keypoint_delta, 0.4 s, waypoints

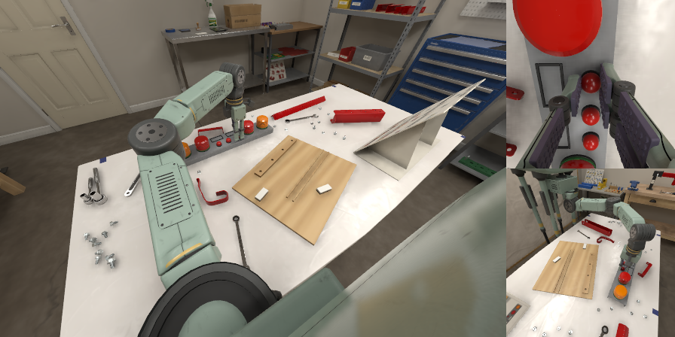R -71 457 624, 0 100 0, 53 0 -85, 20. Base. Head -29 48. Camera 506, 0 74 67, 100 0 0

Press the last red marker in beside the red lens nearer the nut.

R499498500491500515510500485 B500500500 E500500
